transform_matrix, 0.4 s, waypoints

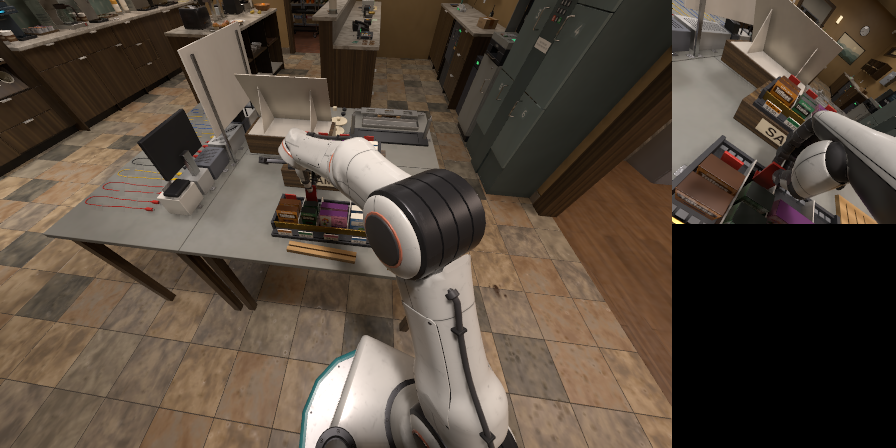R 564 548 143, 5 1 -100, 95 31 5, 0, tips 21 56 176, 33 78 178, 9 78 178, -14 60 80, -31 60 72. Base. Camera 11 191 712, 58 26 -77, 41 -91 0
matrix: -0.315 0.948 0.049 0.564 0.949 0.315 0.012 0.548 -0.004 0.050 -0.999 0.143; gripper: 0.000; thumb: 0.021 0.056 0.176; index: 0.033 0.078 0.178; middle: 0.009 0.078 0.178; ring: -0.014 0.060 0.080; little: -0.031 0.060 0.072
base: 0.000 0.000 0.000

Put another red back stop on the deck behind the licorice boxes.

matrix: -0.317 0.947 0.053 0.565 0.949 0.316 0.020 0.548 0.003 0.056 -0.998 0.135; thumb: 0.022 0.071 0.172; index: 0.032 0.072 0.176; middle: 0.008 0.071 0.175; ring: -0.014 0.061 0.080
